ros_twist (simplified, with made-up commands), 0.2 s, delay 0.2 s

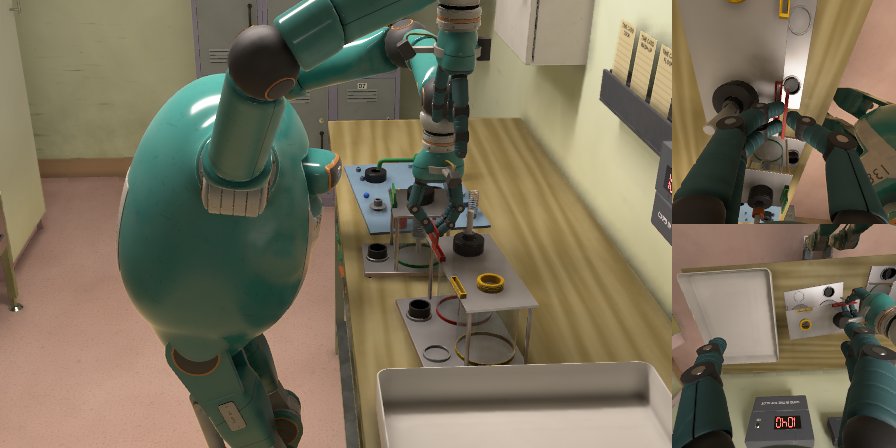R 342 -352 450, 0 0 -100, 0 100 0, 126, tips 0 -75 146, 12 74 147, -12 74 147. L 357 -152 199, -1 -1 -100, -99 -15 1, 0, tips 0 10 145, 12 -7 147, -12 -8 146. Base. Camera 128 -1537 868, 3 90 -43, 100 -4 0

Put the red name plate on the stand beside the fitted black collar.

right_twist: {linear: {x: 0.000, y: 0.000, z: 0.000}, angular: {x: 0.00, y: 0.00, z: 0.00}}
right_gripper: {position: 0.126}
right_thumb: {thumb_x: 0.000, thumb_y: 0.000, thumb_z: 0.000}
right_index: {index_x: 0.000, index_y: 0.000, index_z: 0.000}
right_middle: {middle_x: 0.000, middle_y: 0.000, middle_z: 0.000}
left_twist: {linear: {x: 0.026, y: -0.012, z: -0.008}, angular: {x: 0.44, y: -0.08, z: 0.02}}
left_gripper: {position: 0.001}
left_thumb: {thumb_x: 0.000, thumb_y: 0.000, thumb_z: 0.000}
left_index: {index_x: 0.000, index_y: 0.000, index_z: 0.000}
left_middle: {middle_x: 0.000, middle_y: 0.000, middle_z: 0.000}
cmd_vel: {linear: {x: 0.000, y: 0.000}, angular: {z: 0.00}}
